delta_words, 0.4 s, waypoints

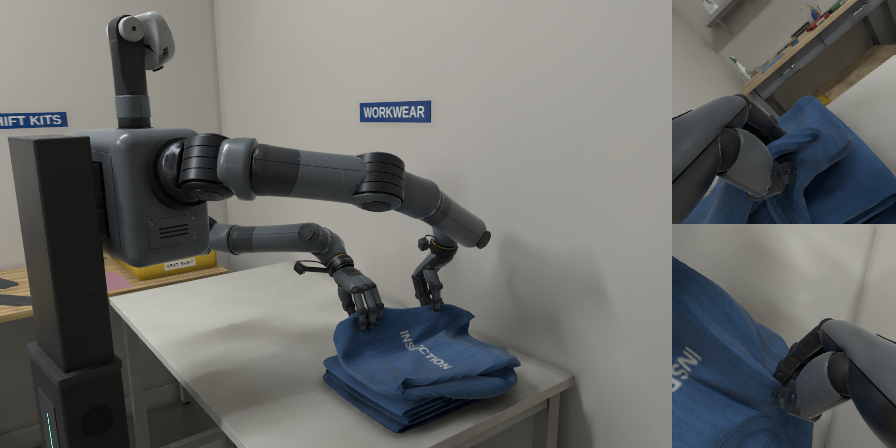R 219 469 1259, 16 96 -25, -49 30 82, 1, tips 16 37 124, 24 55 124, 6 53 126, -13 48 121. L 43 473 1163, 18 94 -29, -51 34 79, 6, tips 17 -39 121, 25 -62 125, 6 -62 125, -14 -59 121. Base. Camera 1405, -1 20 98, 100 3 0

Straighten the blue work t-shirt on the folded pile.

R right 23 up 59 near 34 tipnear 7 tipright 5 close 1t505530487i499487494m500487494r500499500 L right 26 up 58 near 37 tipnear 5 tipright 5 close 6t504478490i499517494m500509496r500503499 B500500500
